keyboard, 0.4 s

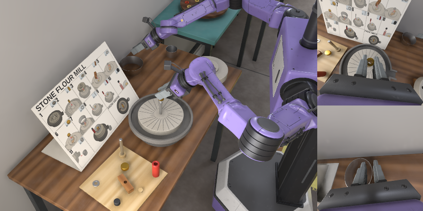R -111 993 1315, -77 64 4, 25 24 94, 22. L 11 865 887, -64 73 25, 36 0 93, 20. Camera 1065, 0 72 69, 100 0 0

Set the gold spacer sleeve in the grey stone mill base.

L> a1 f15 w3 x20
